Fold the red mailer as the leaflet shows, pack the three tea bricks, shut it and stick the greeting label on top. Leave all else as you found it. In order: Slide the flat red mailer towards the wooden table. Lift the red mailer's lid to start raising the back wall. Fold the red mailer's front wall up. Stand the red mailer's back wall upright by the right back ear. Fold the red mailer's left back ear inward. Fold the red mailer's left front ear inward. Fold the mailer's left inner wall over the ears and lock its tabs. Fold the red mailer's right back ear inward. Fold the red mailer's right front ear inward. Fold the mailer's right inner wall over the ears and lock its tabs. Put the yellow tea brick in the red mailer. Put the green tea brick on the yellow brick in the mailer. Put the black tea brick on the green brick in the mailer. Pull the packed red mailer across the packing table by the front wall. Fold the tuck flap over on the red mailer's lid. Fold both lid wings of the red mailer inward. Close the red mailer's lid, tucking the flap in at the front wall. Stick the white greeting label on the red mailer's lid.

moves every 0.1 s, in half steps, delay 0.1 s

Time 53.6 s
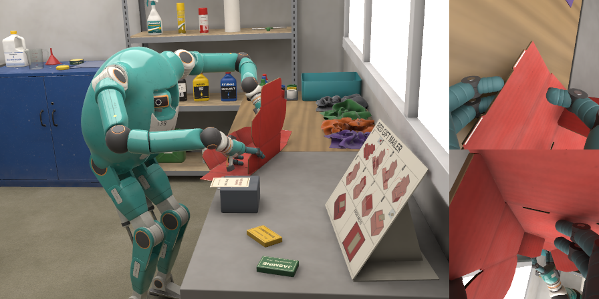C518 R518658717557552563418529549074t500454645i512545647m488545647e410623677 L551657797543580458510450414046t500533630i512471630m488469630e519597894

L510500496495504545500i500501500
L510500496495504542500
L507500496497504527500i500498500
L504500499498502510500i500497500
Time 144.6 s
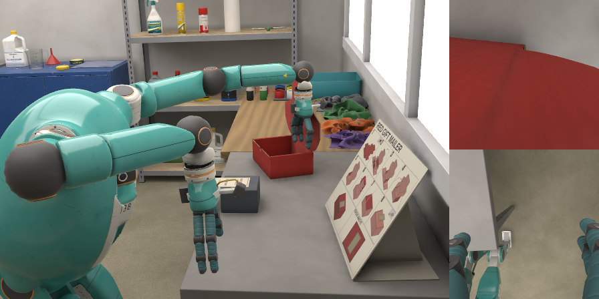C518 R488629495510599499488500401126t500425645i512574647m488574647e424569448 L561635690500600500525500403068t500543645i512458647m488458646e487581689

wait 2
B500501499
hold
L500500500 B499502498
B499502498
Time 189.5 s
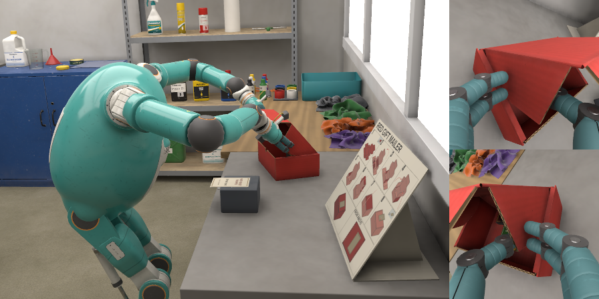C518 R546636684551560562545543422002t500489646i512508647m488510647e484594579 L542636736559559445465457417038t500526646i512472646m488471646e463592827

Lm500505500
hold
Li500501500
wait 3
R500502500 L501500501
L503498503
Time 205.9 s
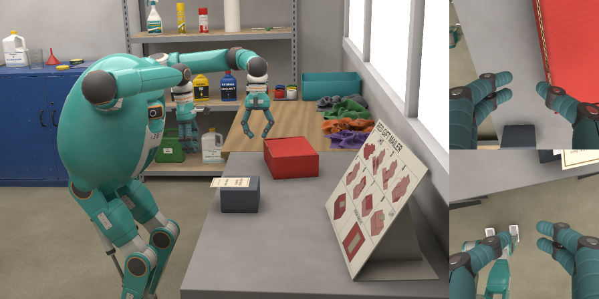C518 R468629668510599497473500404030t500476645i512523646m488523646e413568612 L525633713497599487597500477028t500523645i512478646m488478646e511578793

B496517485
B497512489
B498507493
hold
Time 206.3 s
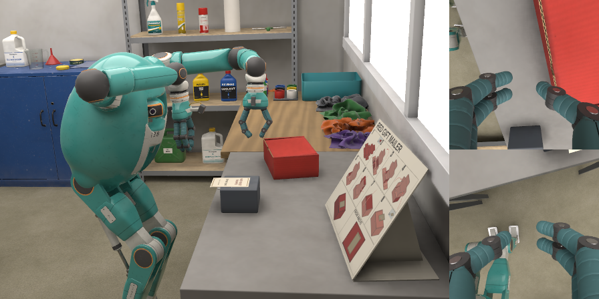C518 R465629672510599497469500405030t500476645i512523646m488523646e407568620 L523633715496599487596500473028t500523645i512478646m488478646e513578796

hold
hold
hold
hold
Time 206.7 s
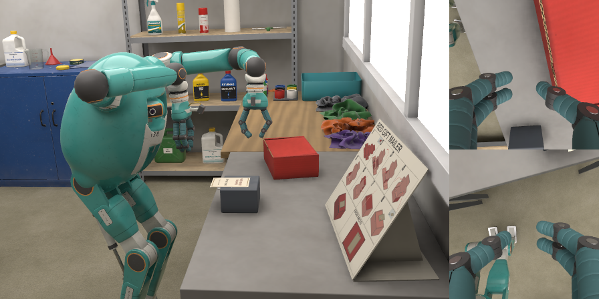C518 R465629672510599497469500405030t500476645i512523646m488523646e406568620 L523633714496599487596500473028t500523645i512478646m488478646e513578796

R507500478507522483500
R512500454515546468500
R514498444519554464500
R516498446522552464500
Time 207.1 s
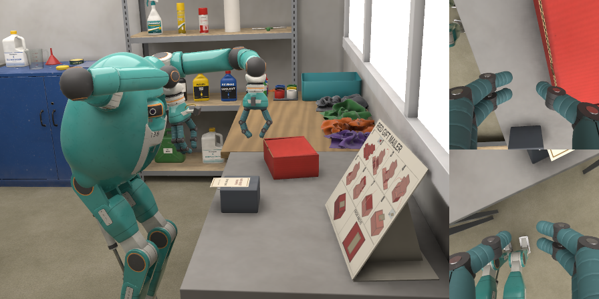C518 R467629665524597500450513415030t500476645i512523646m488523646e396566620 L523633714496599487596500473028t500523645i512478646m488478646e513578796

R517498447527550465500
R516498446530550465500
R516500446533548465500
R517500447537546467500
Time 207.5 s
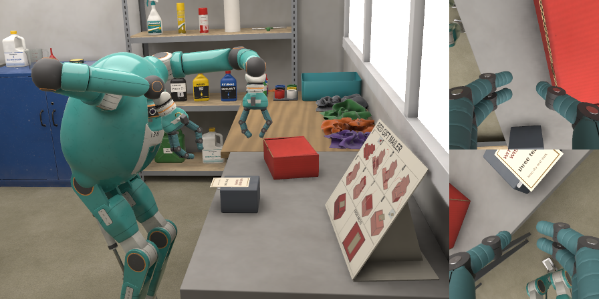C518 R472629654549587505429544445030t500476645i512523646m488523646e376559626 L523633714496599487596500473028t500523645i512478646m488478646e513578796

R517500447540544467500
R517500447541540468500e469498514
R517500450546536470500
R517500453546534470500
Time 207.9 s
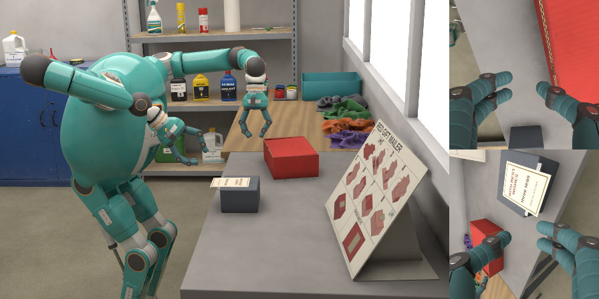C518 R476629642571570510431571487030t500476645i512523646m488523646e367556630 L523633714496599487596500473028t500523645i512478646m488478646e513578796

R510500467527522482500
hold
R501498499501500499500
hold
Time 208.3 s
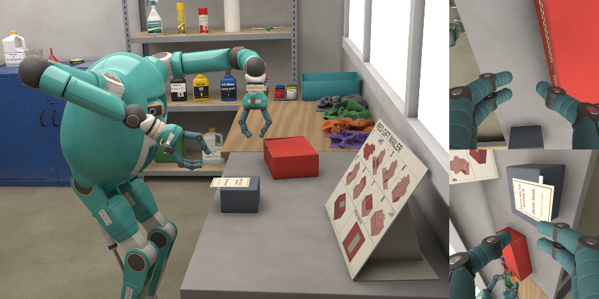C518 R478629637579560511439579508030t500476645i512523646m488523646e365558630 L523633714496599487596500473028t500523645i512478646m488478646e513578796

hold
R496526501495498480500
R494550503495498459500
R491560502494498452500
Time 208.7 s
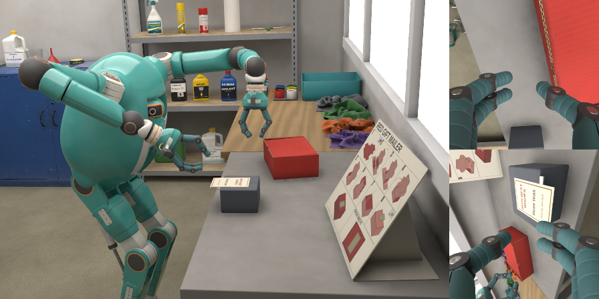C518 R478632637585552511448585507030t500476645i512523646m488523646e365559630 L523633714496599487596500473028t500523645i512478646m488478646e513578796

R491558502493498450500t500503500i500497500m500497500
R494558500493500450500t500504500i500496500m500496500
R503554497494502452500t500504500i500496500
R519538497496502463500t500504500i500496500m500496500
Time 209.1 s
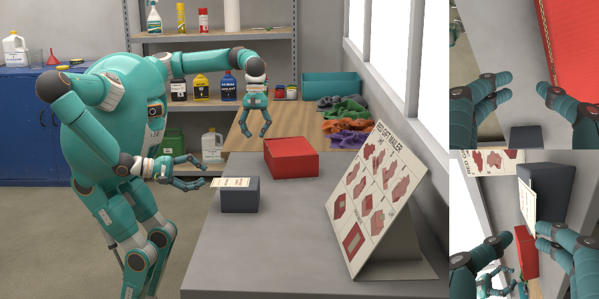C518 R477645637598518510482598502024t500479645i512520646m488520646e379568622 L523633714496599487596500473028t500523645i512478646m488478646e513578796

R531522496497502476500t500501500i500500501m500500501
R539510495497502484500t500501500i500499500m500499500
R536504495498500491500t500502500i500497500m500497500
R523502496t500504500i500495500m500495500
